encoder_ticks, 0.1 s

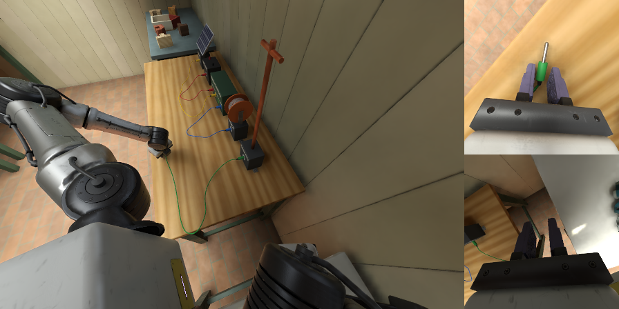R joints 121 10 -94 138 98 -94 150, 296 -30 337, 43 -21 -88, -44 -90 0, 23. L joints 77 119 -128 123 44 -62 142, 73 612 22, -18 34 -92, 88 47 0, 23. Torso joints 503. Base. Head 63 57. Camera 192 62 679, 25 48 -84, 89 -45 0
3427,2167,979,3616,3167,982,3758,23,2923,3401,587,3445,2548,1340,3666,23,503,0,0,2048,2765,2700

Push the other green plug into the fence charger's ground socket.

3427,2167,979,3616,3167,982,3757,23,2925,3395,577,3440,2543,1346,3673,23,503,0,0,2048,2764,2700
